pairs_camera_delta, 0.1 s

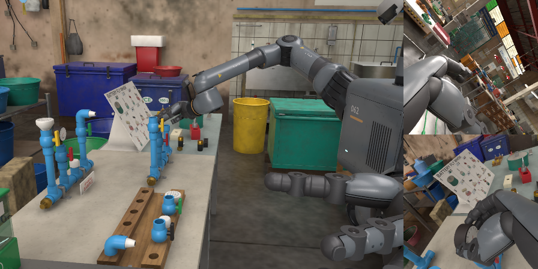R -147 -55 1249, -87 48 13, 1 -24 97, 36, tips 19 20 124, 26 71 125, 6 74 124, -14 43 56. L 78 62 269, -99 -6 -13, -10 -30 95, 96, tips 17 13 122, 29 -106 123, 6 -107 125, -18 -107 121. Base. Camera 479, 2 -96 -29

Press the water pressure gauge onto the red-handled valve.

R: position x=-2 y=+16 z=+7 rotation rx=-1.0 ry=+0.8 rz=-2.2 grip=-15 thumb thumb_x=+5 thumb_y=+51 thumb_z=-25 index index_x=-2 index_y=-28 index_z=-10 middle middle_x=+0 middle_y=-28 middle_z=-11 ring ring_x=+0 ring_y=+0 ring_z=+0 | L: position x=-6 y=-1 z=+3 rotation rx=-0.2 ry=+0.1 rz=-0.3 index index_x=+0 index_y=+0 index_z=+0 middle middle_x=+0 middle_y=+0 middle_z=+0 | base forward=+0 left=+0 turn_left=+0.0
